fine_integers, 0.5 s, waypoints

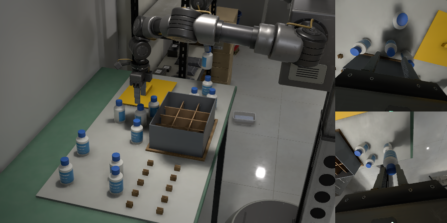R 453 -182 1080, -20 0 -98, 2 -100 0, 26. L 644 166 986, 0 0 -100, 2 -100 0, 59. Base. Camera 140 1561 1824, 23 -82 -52, -96 -28 2
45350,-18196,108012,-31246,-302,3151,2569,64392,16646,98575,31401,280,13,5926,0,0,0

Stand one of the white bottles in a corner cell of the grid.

41793,-1299,110353,-31233,-310,3229,1724,64392,16707,98544,31397,309,44,5926,-3,0,-2
